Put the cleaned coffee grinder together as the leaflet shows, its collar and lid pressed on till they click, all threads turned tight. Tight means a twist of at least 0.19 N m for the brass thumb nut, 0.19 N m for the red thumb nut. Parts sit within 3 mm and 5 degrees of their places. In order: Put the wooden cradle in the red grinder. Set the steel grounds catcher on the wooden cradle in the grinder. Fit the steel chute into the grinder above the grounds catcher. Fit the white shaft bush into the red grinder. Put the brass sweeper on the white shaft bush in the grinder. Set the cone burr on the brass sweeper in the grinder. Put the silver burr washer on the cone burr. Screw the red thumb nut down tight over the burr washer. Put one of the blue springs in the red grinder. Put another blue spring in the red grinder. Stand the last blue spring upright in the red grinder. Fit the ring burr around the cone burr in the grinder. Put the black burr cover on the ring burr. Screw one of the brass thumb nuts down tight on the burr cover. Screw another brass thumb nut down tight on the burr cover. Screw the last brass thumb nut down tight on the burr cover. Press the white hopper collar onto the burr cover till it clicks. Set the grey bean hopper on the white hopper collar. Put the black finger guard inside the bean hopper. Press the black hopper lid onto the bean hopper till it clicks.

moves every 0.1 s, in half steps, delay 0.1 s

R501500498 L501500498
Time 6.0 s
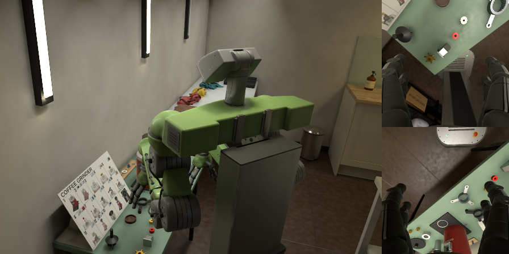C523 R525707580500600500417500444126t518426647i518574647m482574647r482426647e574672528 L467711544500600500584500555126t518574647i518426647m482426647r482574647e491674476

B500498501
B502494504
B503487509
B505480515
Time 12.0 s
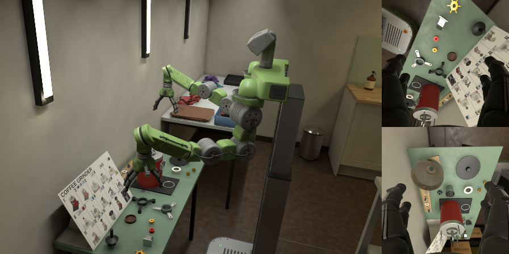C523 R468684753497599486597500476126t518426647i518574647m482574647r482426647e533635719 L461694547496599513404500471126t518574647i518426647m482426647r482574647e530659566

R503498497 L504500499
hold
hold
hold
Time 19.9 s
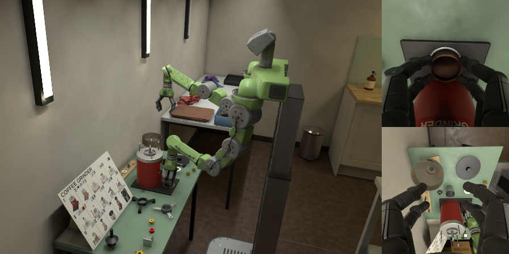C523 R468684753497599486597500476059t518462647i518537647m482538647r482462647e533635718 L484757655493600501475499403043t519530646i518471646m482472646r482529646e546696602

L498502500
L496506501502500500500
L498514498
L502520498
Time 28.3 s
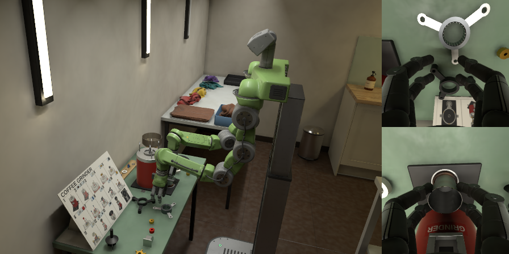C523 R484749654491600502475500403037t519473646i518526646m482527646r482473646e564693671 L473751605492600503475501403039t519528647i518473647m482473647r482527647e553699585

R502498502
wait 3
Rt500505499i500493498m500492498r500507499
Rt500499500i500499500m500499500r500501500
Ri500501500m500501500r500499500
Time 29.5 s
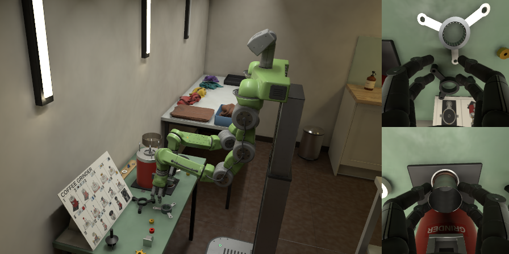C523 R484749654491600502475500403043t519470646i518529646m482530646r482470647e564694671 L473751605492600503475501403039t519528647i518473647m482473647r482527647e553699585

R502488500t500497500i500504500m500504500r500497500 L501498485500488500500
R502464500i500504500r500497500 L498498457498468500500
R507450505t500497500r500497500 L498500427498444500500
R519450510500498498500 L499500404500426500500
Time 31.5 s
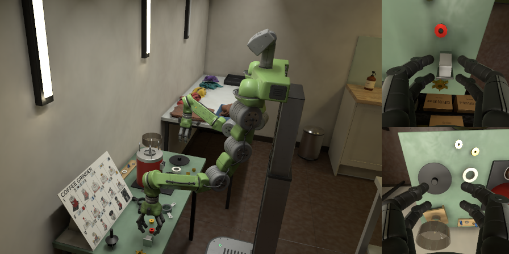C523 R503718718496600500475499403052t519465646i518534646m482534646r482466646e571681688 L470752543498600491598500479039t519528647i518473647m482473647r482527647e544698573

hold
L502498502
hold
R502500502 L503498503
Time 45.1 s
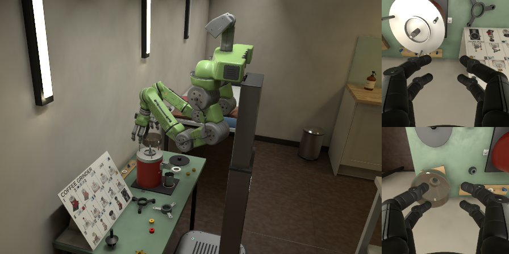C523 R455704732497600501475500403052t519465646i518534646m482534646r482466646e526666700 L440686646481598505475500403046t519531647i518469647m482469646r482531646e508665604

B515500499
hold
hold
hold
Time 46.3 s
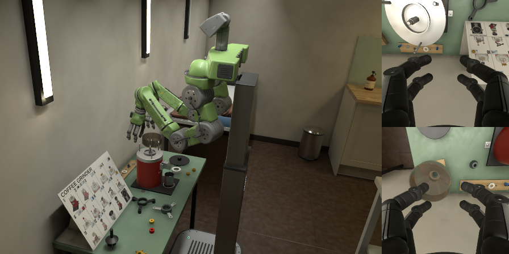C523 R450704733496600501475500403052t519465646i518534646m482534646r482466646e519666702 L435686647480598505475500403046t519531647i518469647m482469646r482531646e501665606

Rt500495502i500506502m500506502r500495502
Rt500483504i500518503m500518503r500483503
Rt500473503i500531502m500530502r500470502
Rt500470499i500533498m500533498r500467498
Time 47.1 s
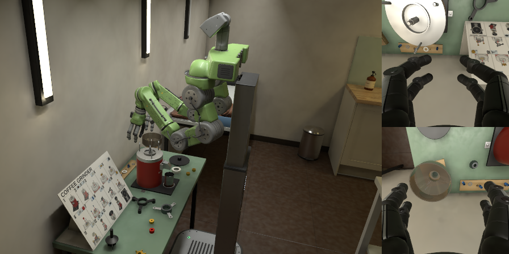C523 R450704733496600501475500403126t519428647i518574647m482573647r482427647e519666702 L435686647480598505475500403046t519531647i518469647m482469646r482531646e501665606

Rt500499500
R502500498t500505501i500498500m500498500r500502500 L499500496t500497500i500502500m500502500r500498500
R495508489t500513500i500492500m500492500r500507500 L490512476500504498500
R487518478t500512500i500488500m500488500r500511500 L477526452499508496500t500494499i500508499m500508499r500492499e501502485
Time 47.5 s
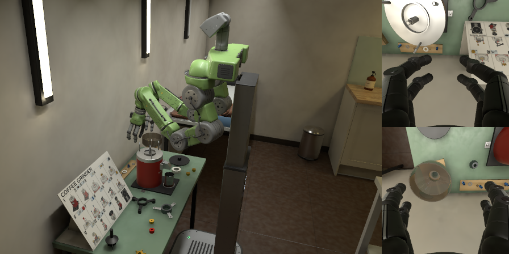C523 R450704733496600501475500403126t519428647i518573647m482573647r482428647e519667702 L435686647480598505474500403044t519530647i518469647m482470646r482530646e501665606

R482524473t500510500i500489500m500489500r500511500 L463542426499514494500t500498500i500503500m500503500r500498500
R481524471t500506500i500489500m500489500r500510500 L454550408499516494500t500495499i500506499m500506499r500494499
R484524473t500505500i500489500m500489500r500510500 L456554397499518494500t500501501i500499501m500499501r500501501
R483524471t500505500i500489500m500489500r500510500 L461556394497518497500t500501500
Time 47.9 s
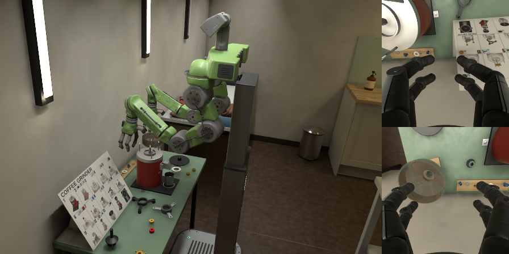C523 R446710728497600501475500403101t519441647i518558647m482558647r482441647e517669701 L427695631486599506465501406034t519525646i518475646m482475646r482525646e500667603

R484524473t500505500i500489500m500489500r500510500 L471554392498518498500
R484524473t500507500i500489497m500489497r500510499 L480554388498518500500i500499500
R484524475t500508500i500489493m500489493r500511495 L490552385498518500500m500499500
R484526473t500508500i500488487m500488487r500511490 L498554385498518502500
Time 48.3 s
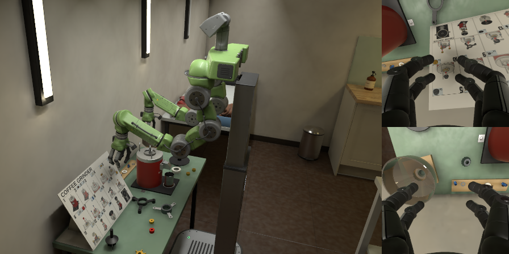C523 R442715722497600501475500403079t519449647i518544645m482544645r482454647e516672700 L421707608489599507452501412038t519527647i518473647m482474647r482526647e500671598

R484524473t500508497i500488487m500488487r500513485 L507552386498518502500
R484524473t500508493i500489490m500489490r500511488 L515552386498518502500
R484524475t500509490i500490495m500490495r500510493 L523552386498516500500
R484526475t500510488i500491499m500491499r500510498 L534550388498514500500
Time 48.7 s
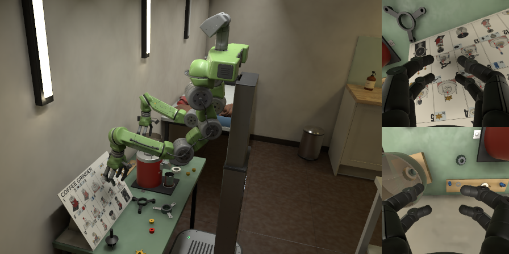C523 R438720717497600501475500403053t519459642i518529631m482529631r482470632e514674698 L422718584489599509441501419038t519527646i518473647m482473647r482526647e502674594

R484526475t500511490i500495500m500495500r500506499 L545548391498512502500
R484524473t500509494i500495500m500495500r500505500 L556546397499512504500
R484524475t500507498r500504500 L568544402499510504500
R482524475t500507499i500498500m500498500r500503500 L577540408501508504500
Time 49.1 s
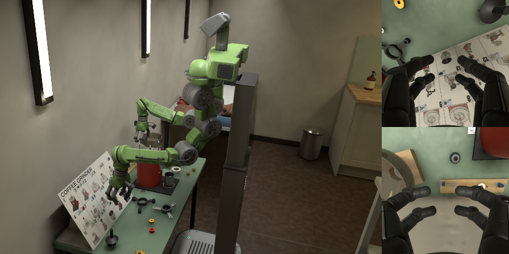C523 R434726711497600501475500403034t519472631i518522631m482522631r482477631e512675697 L431728562488599511434501425038t519527646i518473647m482473647r482526647e505676591

R482526477t500503499i500499499m500499499r500501499 L585536413501506504500
R482526475t500504498i500495498m500495498r500504498 L586536417501506504500
R484526475t500503500i500500501m500500501r500501500 L575530432501504504500
R484526475t500502499i500497499m500497499r500503499 L558520448500504502500
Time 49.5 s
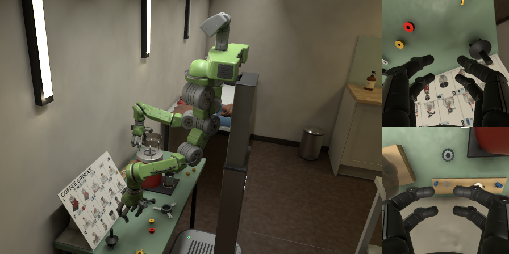C523 R430732706497600501475500403025t519478630i518519629m482518630r482481630e509676696 L448736544485598514431500428038t519527646i518473647m482473647r482526647e510678591

R482524477t500501501i500502501m500502501r500498501 L535510472
R482526477
R482526477r500498501
R482526477
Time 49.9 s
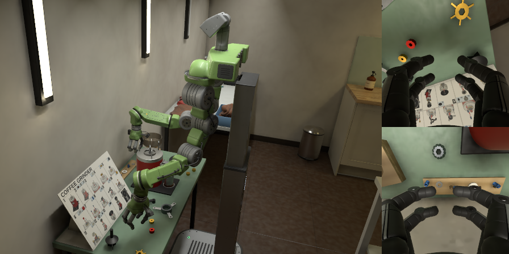C523 R426737701497600501475500403024t519479630i518519630m482519630r482480630e506676695 L453738539485598515430500429038t519527646i518473647m482473647r482526647e510678590

R482524475m500501500
R484524475
R484526477
R484526475
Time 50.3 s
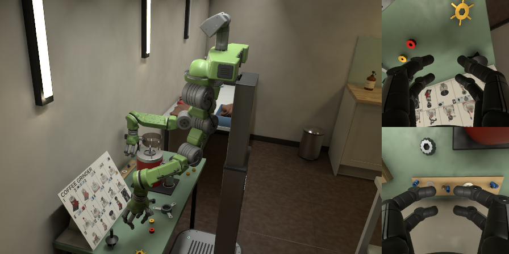C523 R422743696497600501475500403024t519479631i518520630m482520630r482480630e502676693 L453738539485598514430500429038t519527646i518473647m482473647r482526647e511678590

R482524475500500500500
R482524475
R482524477
R484526477
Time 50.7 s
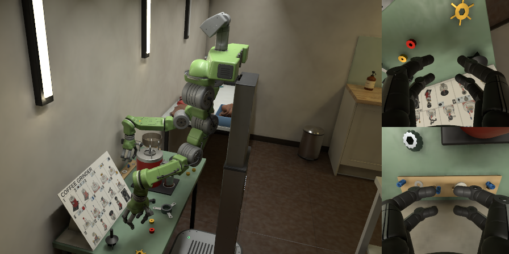C523 R418749690498600501475501403024t519479631i518520630m482520630r482480630e497674691 L453738539485598514430500429038t519527646i518473647m482473647r482526647e511678590

R484524475
R484524475
R484522475498500502500
R486522474
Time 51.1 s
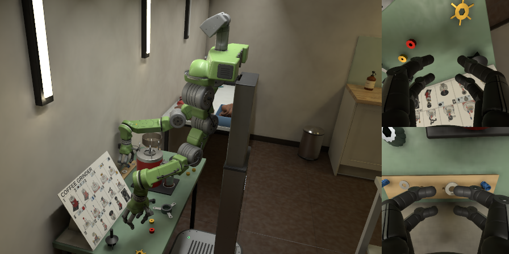C523 R414754685497600501475501403024t519479631i518520630m482520630r482480631e491672689 L453738539485598514430500429038t519527646i518473647m482473647r482526647e511678590

R492514483
hold
hold
hold
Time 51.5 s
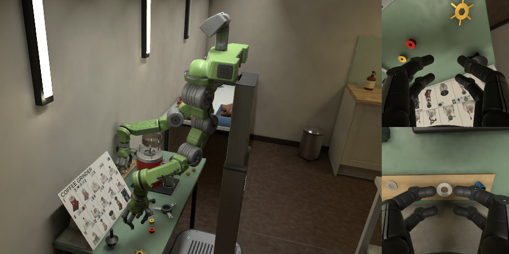C523 R412757682497600501475500403024t519479631i518520630m482520630r482480630e488670688 L453738539485598514430500429038t519527646i518473647m482473647r482526647e511678590

hold
hold
R500498502 L503498503
R501498504
hold
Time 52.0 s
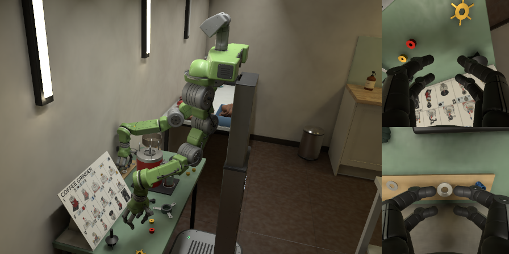C523 R413757682497600501475500403024t519479631i518520630m482520630r482480630e488670688 L453738539485598514430500429038t519527646i518473647m482473647r482526647e511678590

L502498502
hold
R502500500
R502510502500498500500
R502522502500496500500
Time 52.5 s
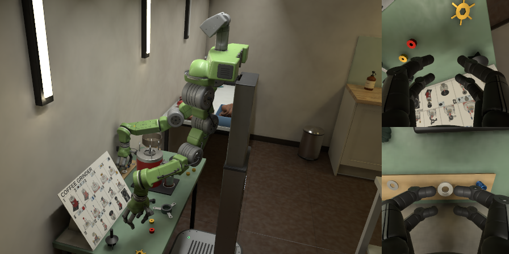C523 R412757682497600501475500403024t519479631i518520630m482520630r482480630e488670688 L453738539485598514430500429038t519527646i518473647m482473647r482526647e511678591

R502530502500496500500
R500532502
R500530502
R502524502
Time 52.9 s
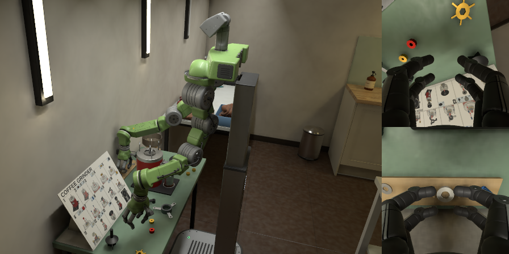C523 R412763683497600501477500403024t519479631i518520630m482520630r482480631e484668687 L453738539485598514430500429038t519527646i518473647m482473647r482526647e511678591

R502514502
hold
hold
Rt500502500i500498500m500498500r500502500
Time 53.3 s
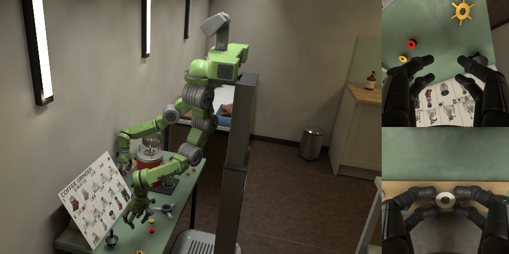C523 R412767683497600501477500403024t519479630i518520630m482520630r482480630e481666687 L453738539485598514430500429038t519527646i518473647m482473647r482526647e511678591

Rt500505500i500495500m500495500r500505500
hold
Rt500504500i500495500m500495500r500505500
Rt500503500i500495500m500495500r500505500
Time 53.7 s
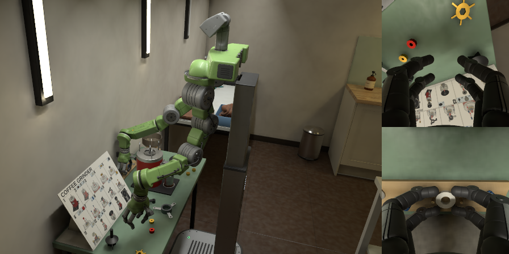C523 R412767683497600501477500403016t519484630i518516630m482516630r482484631e481666687 L453738539485598514430500429038t519527646i518473647m482473647r482526647e511678591

Rm500495500r500505500
Rt500503500
Rt500499500i500499500m500499500r500501500
Rt500500499i500496498m500496498r500504498
Rt500501498i500495497m500495496r500506496
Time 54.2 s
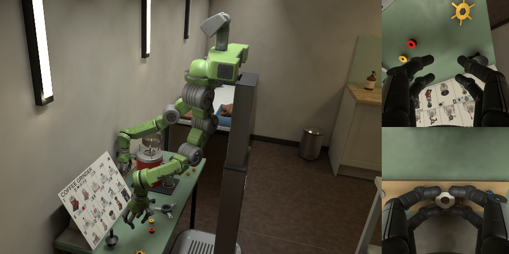C523 R412766683497600501477500403010t519487631i518513631m482513631r482486631e481666687 L453738539485598515430500429038t519527646i518473647m482473647r482526647e511678591

Rm500495497
hold
Rr500506497
hold
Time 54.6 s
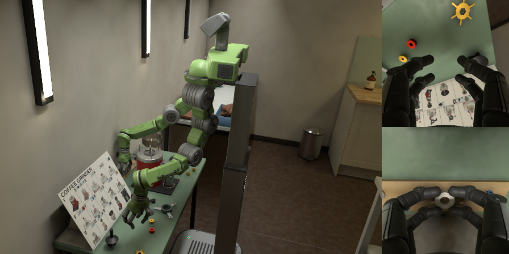C523 R412767683497600501477500403009t519487629i518512630m482512630r482486631e481666687 L453738539485598514430500429038t519527646i518473647m482473647r482526647e511678591

hold
R502490502
R502480502t500501500
R502474502
R504472499
R504474499
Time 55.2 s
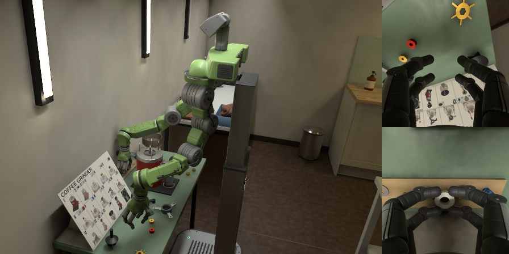C523 R412764683497600501477500403009t519487629i518512630m482512630r482486631e484668688 L453738539485598515430500429038t519527646i518473647m482473647r482526647e511678591

R502476500
R502484502
hold
hold
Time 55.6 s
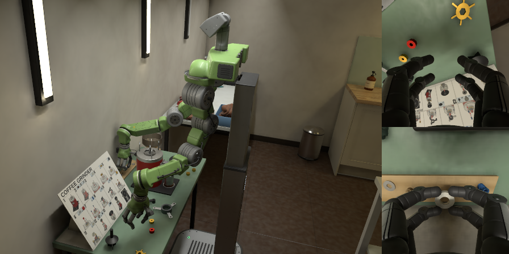C523 R412759682497600501477500403009t519487629i518512630m482512630r482486631e487670688 L453738539485598515430500429038t519527646i518473647m482473647r482526647e511678591

hold
R513472511500490498500
R523440519500478498500
R530406514500472498500
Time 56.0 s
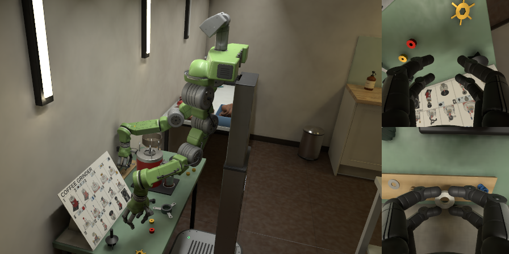C523 R414755684498600501482500402009t519487629i518512630m482512630r482486631e488670688 L453738539485598515430500429038t519527646i518473647m482473647r482526647e511678591

R530386497500470498500
R525376474500476498500
R518378455502484498500
R516380443501488496500
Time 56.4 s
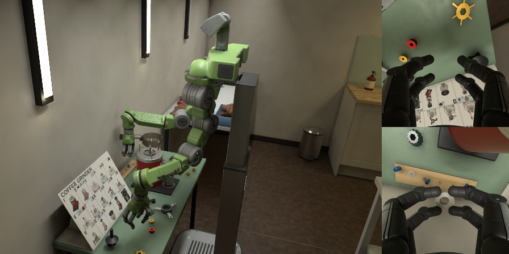C523 R419732681497600500500500400009t519487629i518512630m482512630r482486631e497673689 L454738539485598514430500429038t519527646i518473647m482473647r482526647e511678591

R521384440499490496500
R533388439499488496500
R546394442500486498500
R567414452500486498500
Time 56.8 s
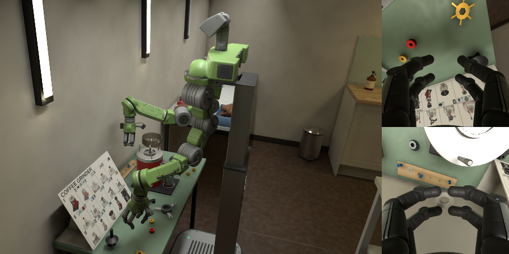C523 R424709669498600500508500400008t519487630i518511630m482512630r482487631e498667684 L453738539485598515430500429038t519527646i518473647m482473647r482526647e511678590

R586440462500484498500
R607472475500482498500
R614500486500480500500
R597522494500484500500
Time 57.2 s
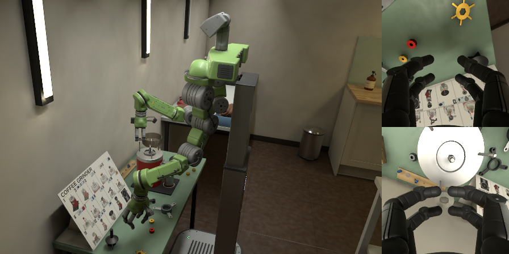C523 R442699662497600499520500402008t519487630i518511629m482511630r482487631e510664683 L453738539485598515430500429038t519527646i518473647m482473647r482526647e511678591

R569530498500490498500
R537522500
R513510501
hold
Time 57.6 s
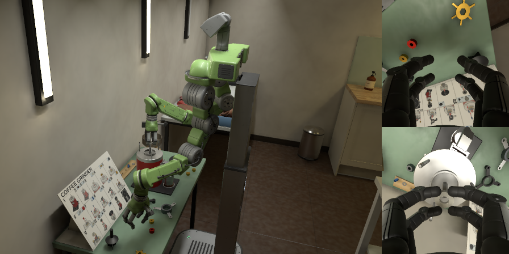C523 R454703661497600499526500403008t519487630i518511629m482511630r482486631e524668686 L454738539485598514430500429038t519527646i518473647m482473647r482526647e511678590

hold
R502500500500498500500
R502504500500498502500
R502512500
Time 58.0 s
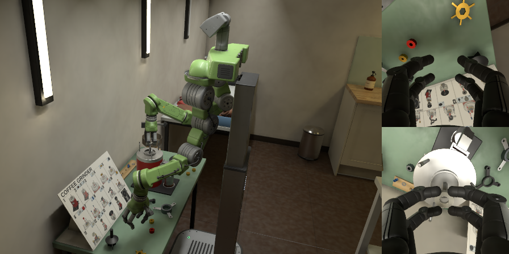C523 R454703661497600499527500404008t519487630i518511629m482511630r482486631e524668686 L453738539485598515430500429038t519527646i518473647m482473647r482526647e511678590

R502522502t499502498i500497499e505510503
R500528502e509508502
R502528502
R502518502
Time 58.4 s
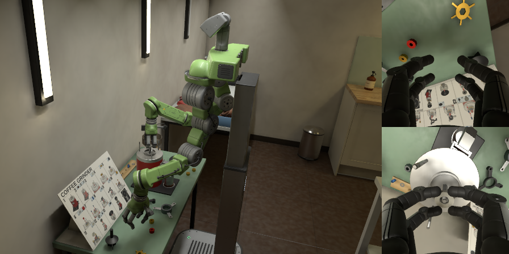C523 R454708661497600499527500404008t519487630i518511629m482511630r482486631e525670686 L453738539485598514430500429038t519527646i518473647m482473647r482526647e511678591

hold
hold
hold
R502512502
